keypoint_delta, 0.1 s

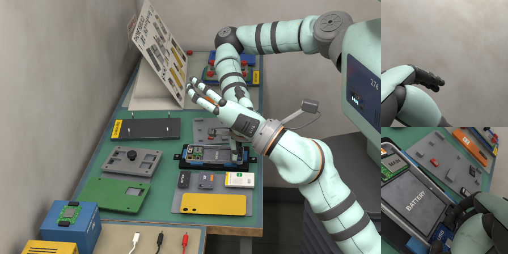R 92 855 1183, -8 99 -11, 13 12 98, 16, tips 15 19 90, 14 59 92, 5 38 54. L 29 420 799, -37 -17 91, 83 39 41, 81, tips 13 10 103, 18 -89 104, 3 -89 105. Base. Camera 872, -2 53 85, 100 4 0

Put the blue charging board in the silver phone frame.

R500501500499499495500500504t499497501i499501500m500500500 L500500500 B500500500
